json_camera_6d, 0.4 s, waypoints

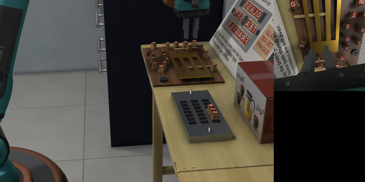R 185 -195 1466, 1 89 45, -97 12 -21, 21. Camera 606, -2 -89 -46
{"arm": {"position": [0.185, -0.195, 1.466], "rotation": [0.237, 0.435, -0.868, -0.971, 0.120, -0.205], "gripper": 0.021}}

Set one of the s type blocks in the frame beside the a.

{"arm": {"position": [0.181, -0.224, 1.572], "rotation": [0.272, 0.436, -0.858, -0.962, 0.143, -0.233], "gripper": 0.021}}
